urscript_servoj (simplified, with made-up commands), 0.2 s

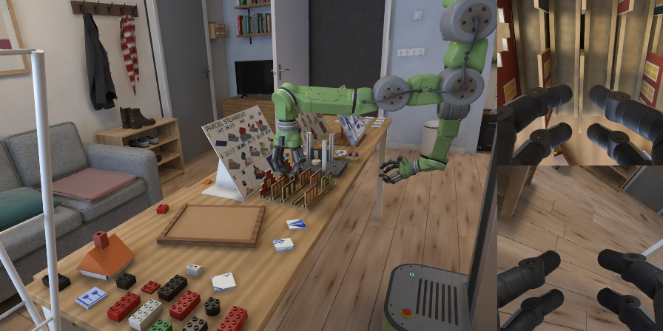R joints 80 -37 49 22 113 -66 -71, 322 -363 636, 88 -22 -42, 5 -84 55, 29, tips 18 -23 147, 18 22 147, -18 22 147, -18 -22 147. L joints 13 1 72 23 39 -117 20, 550 310 864, 0 0 -100, -99 11 0, 13, tips 19 14 146, 18 -14 146, -18 -14 147, -18 14 147. Torso joints 719. Base. Camera 130 1302 1278, 47 -81 -34, -87 -48 -7
right: servoj([1.3951, -0.6418, 0.8560, 0.3841, 1.9702, -1.1530, -1.2358])
right: rq_move(196)
right: set_thumb([0.018, -0.023, 0.147])
right: set_index([0.018, 0.022, 0.147])
right: set_middle([-0.018, 0.022, 0.147])
right: set_ring([-0.018, -0.022, 0.147])
left: servoj([0.2336, 0.0148, 1.2579, 0.3962, 0.6871, -2.0490, 0.3488])
left: rq_move(229)
left: set_thumb([0.019, 0.014, 0.146])
left: set_index([0.018, -0.014, 0.146])
left: set_middle([-0.018, -0.014, 0.147])
left: set_ring([-0.018, 0.014, 0.147])
set_torso([0.719])
set_base([0.000, 0.000, 0.0000])

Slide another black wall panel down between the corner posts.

right: rq_move(195)
right: set_index([0.018, 0.023, 0.147])
right: set_middle([-0.018, 0.023, 0.147])
right: set_ring([-0.018, -0.023, 0.147])
left: servoj([0.2346, 0.0154, 1.2501, 0.3980, 0.6830, -2.0412, 0.3433])
left: set_index([0.018, -0.015, 0.146])
set_base([0.000, 0.000, -0.0001])
